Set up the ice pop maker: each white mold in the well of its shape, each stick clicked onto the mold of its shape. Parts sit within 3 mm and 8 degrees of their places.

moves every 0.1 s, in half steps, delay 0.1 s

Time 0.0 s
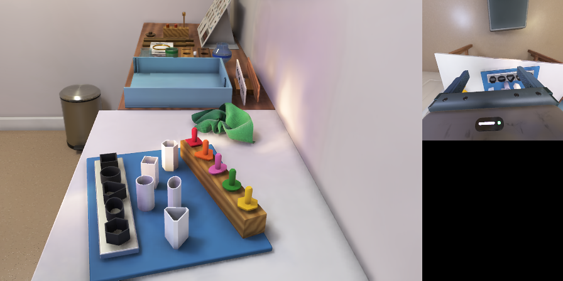C529 R409562382501600500476500597110e339457409

hold
B505500500
B517500500
B532500500
B545500500
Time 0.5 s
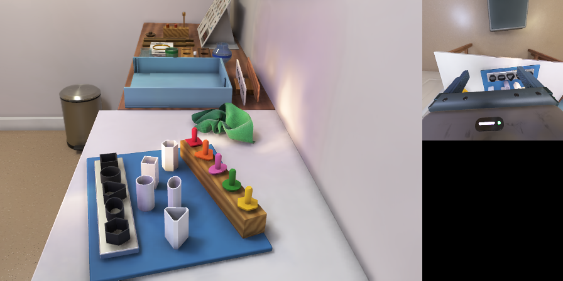C529 R415562383501600500476500597110e346457411

B554500500
B556500500
B551500500
B542500500
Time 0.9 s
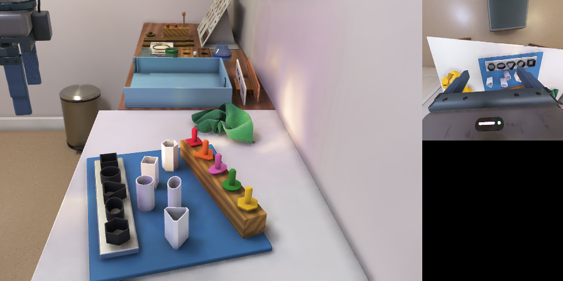C529 R436562389501600500476500597110e363457415

B528500500
B513500500
hold
hold
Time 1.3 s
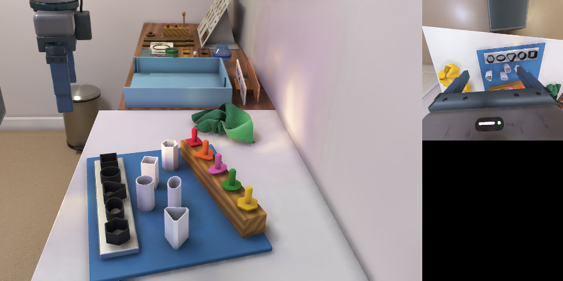C529 R446562391501600500476500597110e376457418

hold
hold
hold
hold
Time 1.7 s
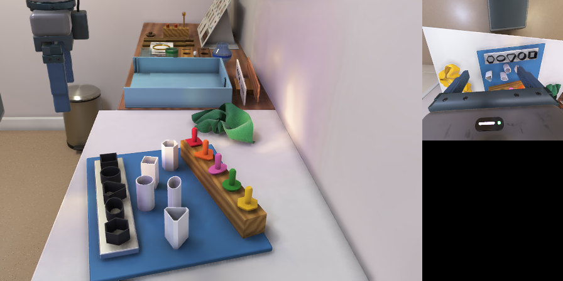C529 R445562391501600500476500597110e375457418

R520496522500508500500
R544494546500518500500
R562496564500526500500
R569502574500530500460
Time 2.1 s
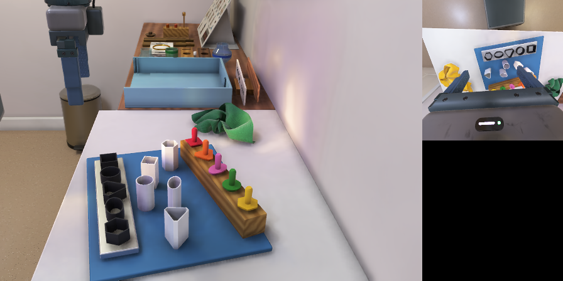C529 R453561399501600500488500599110e380458420

R567526572500530500460
R560552563500530500460
R547578548500530500477
R531594533500530500500
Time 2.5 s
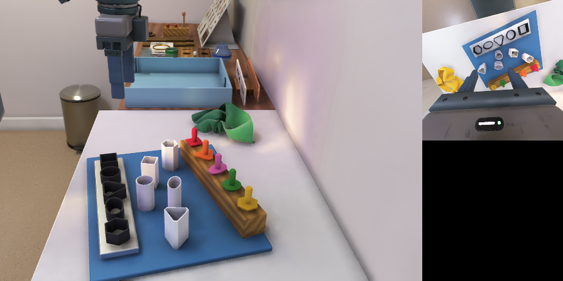C529 R466572413500600500510500599054e395463427

R520604522502530500500
R513606515502530500500
R509606509500532498500
R505604506500530498500
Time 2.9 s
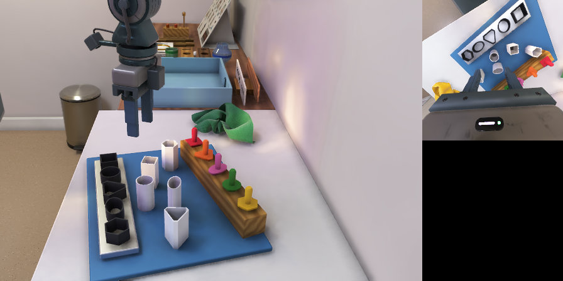C529 R470595417500600500533500594054e412472431

R500592504500526500500
R500572500500520500500
R500538500500510500500
R498512500
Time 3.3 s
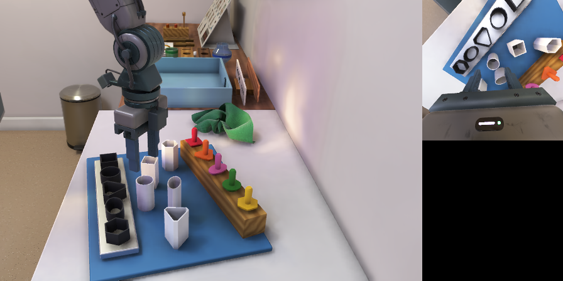C529 R470610417499600500547500588054e421479433

hold
R500498500
R502502500500502500500
R500524500500512500500
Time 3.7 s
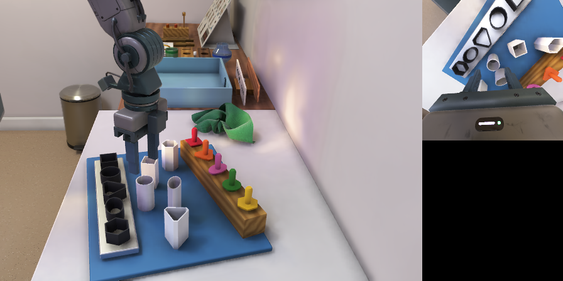C529 R470611418500600500548500588054e422480433

R500546500500522500500
R500560502500526500500
R500560502500522500500
R498556500500514500500
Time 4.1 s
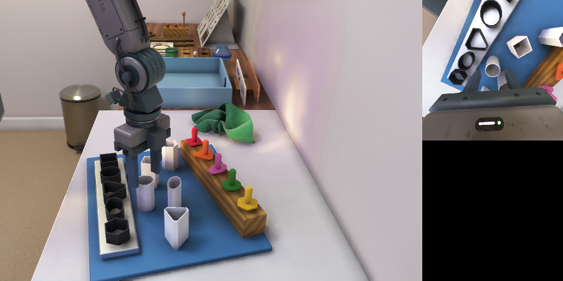C529 R470622418499600500561500579054e430487433

R498546498
R500526500
R500508500
R500500500
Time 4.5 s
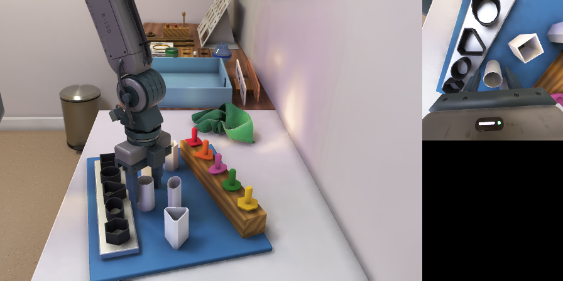C529 R470629418500600500563500577054e433492432

R500500500500500500477
hold
hold
hold
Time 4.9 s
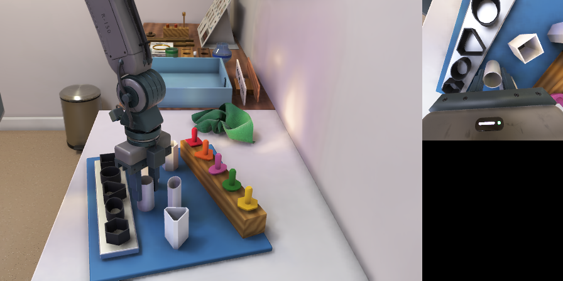C529 R470629418499600500563500577036e433492432

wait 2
R500474500500496500500
R496448502500490500500
R485430511500484498500
R470426523500478500500
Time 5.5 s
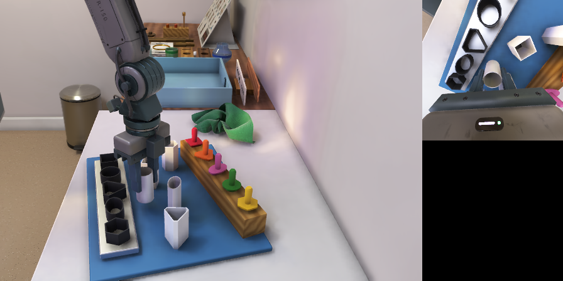C529 R469619419500600500558500582036e427485433

R453440537500476500500
R438464550500476500500
R431488557500476500500
R431506557500478502500
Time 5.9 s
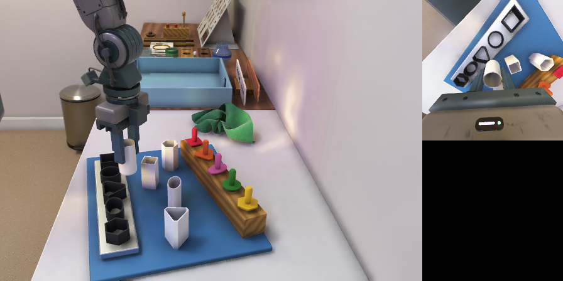C529 R457611429501600500542499591036e415475437

R446520543500482502500
R464528527500486500500
R483520514500492500500
hold
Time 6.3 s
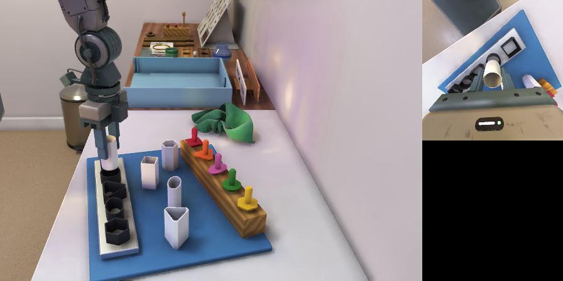C529 R448615436500600500533500595036e414475439

R500500500
hold
R500502500
R500512500
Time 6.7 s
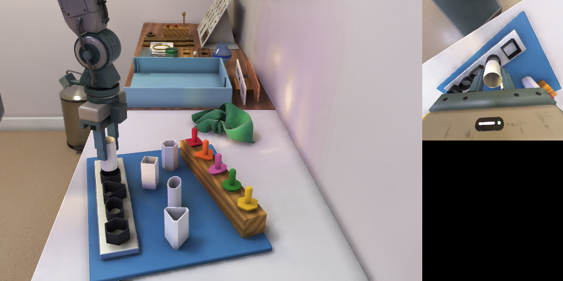C529 R448615436500600500532500595036e415475439

R500524500
R502532500
R500536500
R500532500
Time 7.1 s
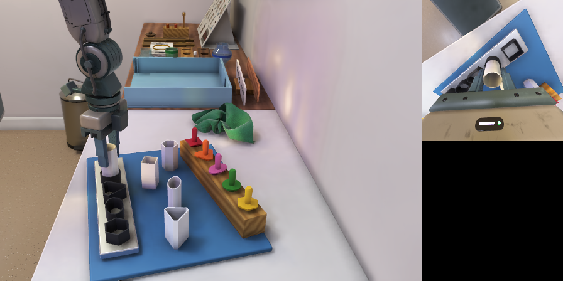C529 R448622436500600500532500595036e420480439

R500524500
R500512500
hold
hold
R500500500500500500510
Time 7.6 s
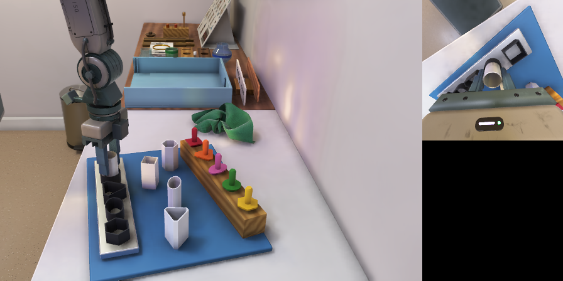C529 R448625436500600500532500595036e423482439

hold
hold
hold
R500482498
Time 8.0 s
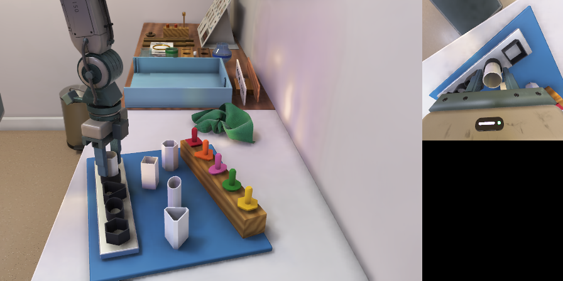C529 R448625436500600500532500595046e423482439

R500450498
R504420500500496500500
R508400501500492500500
R534416503500488500504
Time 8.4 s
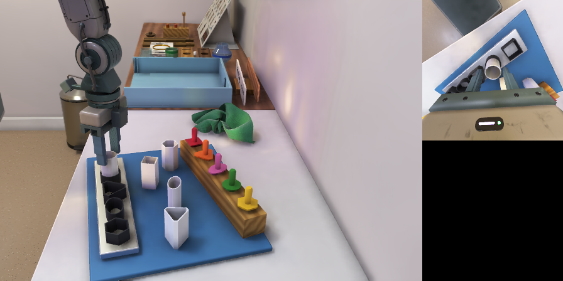C529 R449612436500600500530500595046e410472439

R575458505500486500500e501502510
R599504507500486502500e548534516
R593534509500486502500
R563550506500488500500
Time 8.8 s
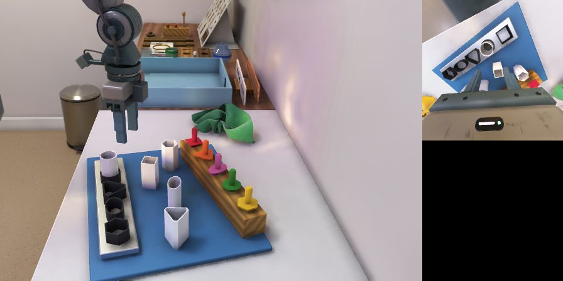C529 R465606437499600500521500598050e416477441

R528564501500490498500
R508556501500492498500
R500528500
hold
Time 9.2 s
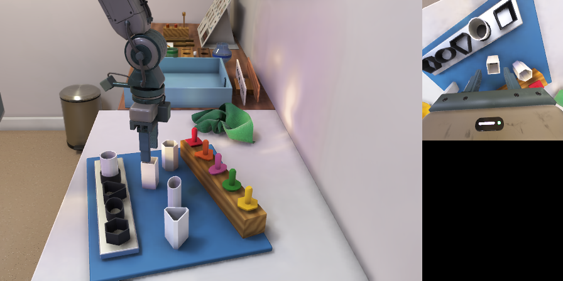C529 R471617438500600500514500599050e424484442

hold
hold
R502522500
R500544500
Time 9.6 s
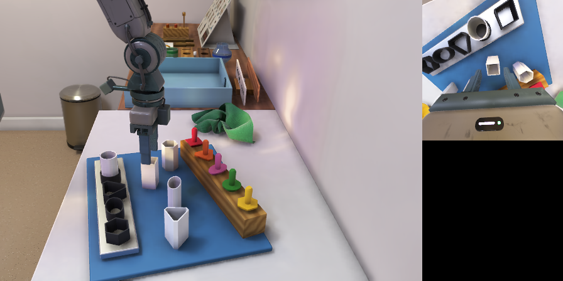C529 R471618438500600500514500599050e425485442

R500554500
R500546502
R498528500
hold
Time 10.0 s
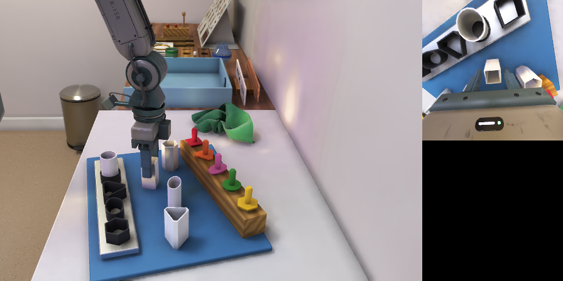C529 R471628438500600500514500599050e431491442

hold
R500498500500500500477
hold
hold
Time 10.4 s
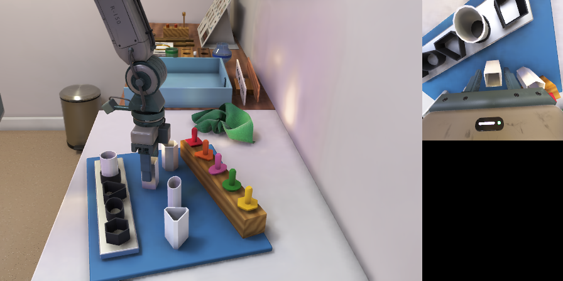C529 R471628438500600500514500599032e431491442

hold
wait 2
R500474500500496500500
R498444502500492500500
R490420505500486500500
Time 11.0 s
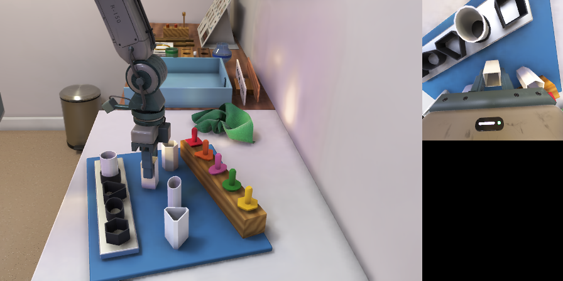C529 R471625438500600500512500599031e427487441

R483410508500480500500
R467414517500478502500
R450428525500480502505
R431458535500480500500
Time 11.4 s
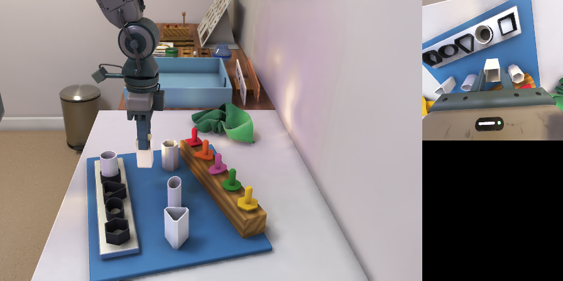C529 R465606441500600500498500600031e413474440

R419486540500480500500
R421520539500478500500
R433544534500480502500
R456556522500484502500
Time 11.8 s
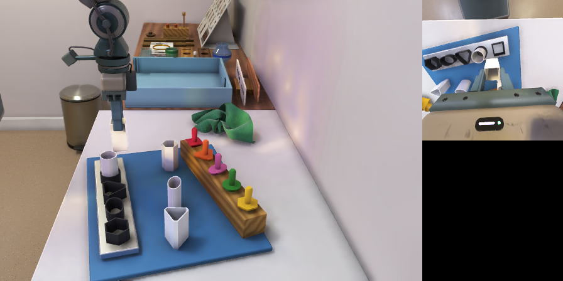C529 R449606449500600500482500598031e407471443

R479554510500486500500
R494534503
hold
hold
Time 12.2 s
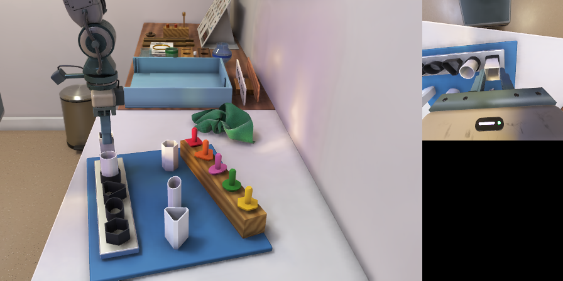C529 R444615451500600500474500597031e412475445

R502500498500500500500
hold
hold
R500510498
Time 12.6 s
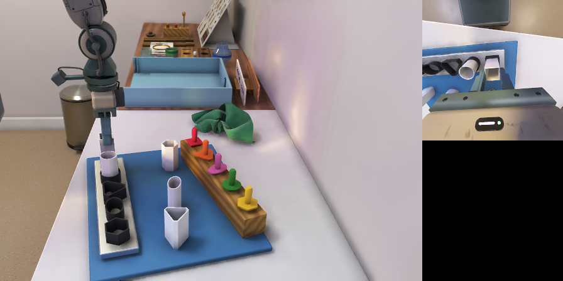C529 R444615451499600501474499596031e412475444

R500520498
R500522498
R500516498
hold
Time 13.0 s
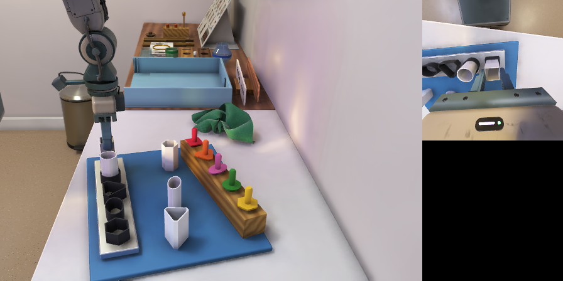C529 R444619451499600501474499596031e416478445

R500502498
hold
hold
R500500500500500500500
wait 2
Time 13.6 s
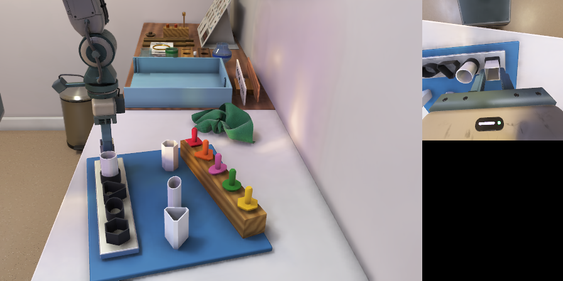C529 R444619451499600501474499596031e416478445

hold
R500500500500500500515
hold
hold
hold
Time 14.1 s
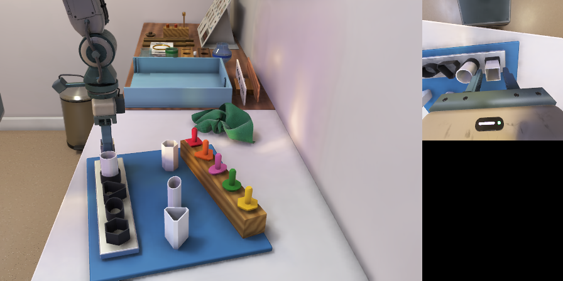C529 R444619451499600501474499597046e416478445

R500490498
R500466498
R500440498498502498500
R504420500498506498500
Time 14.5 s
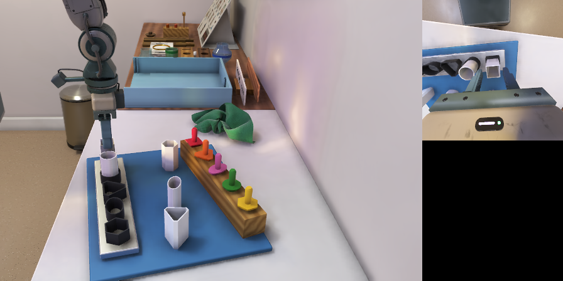C529 R444612451500600500474500597046e409473444

R522424504500512500500
R559454509500514502500
R588486514500514502507
R600500517500514500500
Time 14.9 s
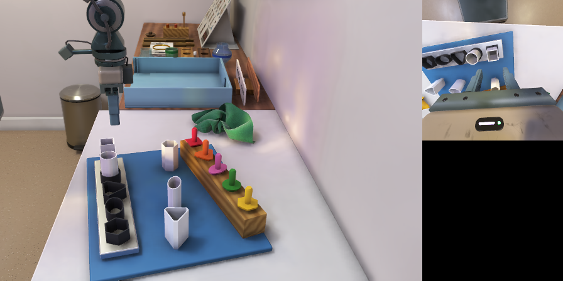C529 R455601453500600500484499599048e406471444

R598502517500514500500
R598500517500514500500
R588514516500514498500
R561548510500514498500
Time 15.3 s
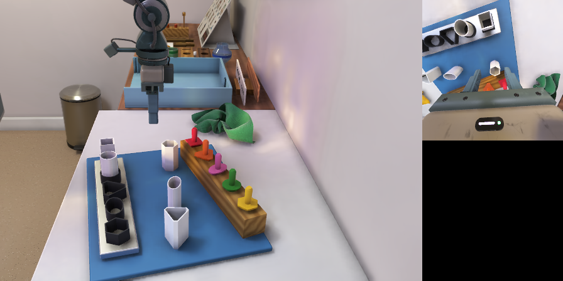C529 R476602456500600500494500600053e417480448

R533572505500514500500
R514572503500510500500
R504552502500508498500
R498526500
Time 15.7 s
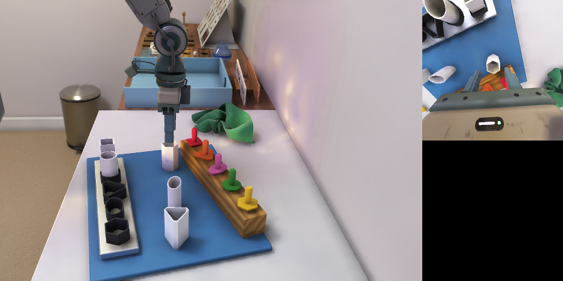C529 R481615457499600500502500600053e425488451

hold
hold
hold
R500522500
R500544500
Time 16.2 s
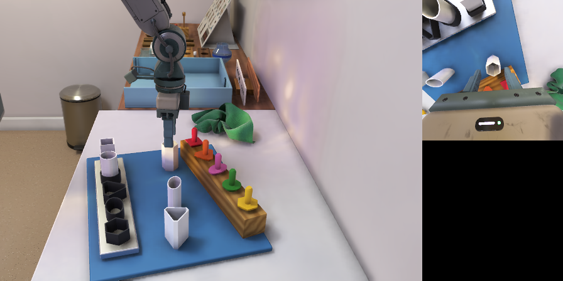C529 R480618457500600500503500600053e427491452

R500552500
R500546500
R500528500
hold
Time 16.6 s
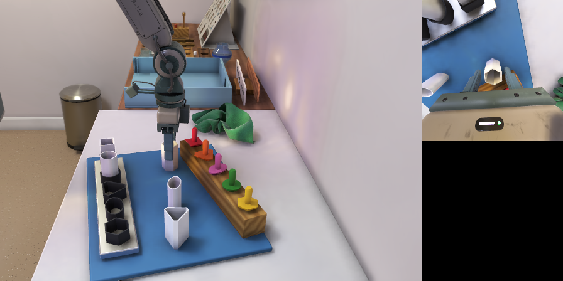C529 R480628457500600500503500600053e431497453

hold
R500498500500500500477
hold
hold
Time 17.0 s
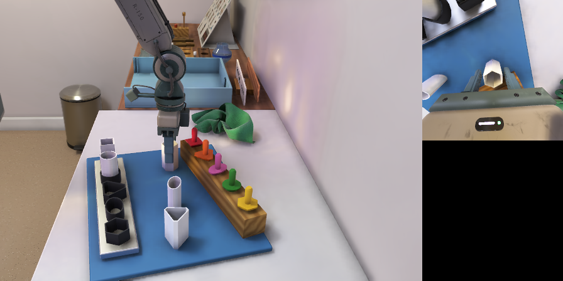C529 R481628457500600500503500600035e431497453

hold
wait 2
R500472498500494500500
R497446494500486500500
R489438471502478500500
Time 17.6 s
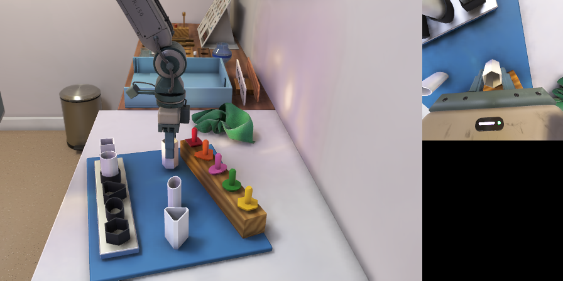C529 R480623457500600500498500600035e429493451

R482446441500474500500
R478464420500472500500
R473482408500470502500
R471492404500468502500
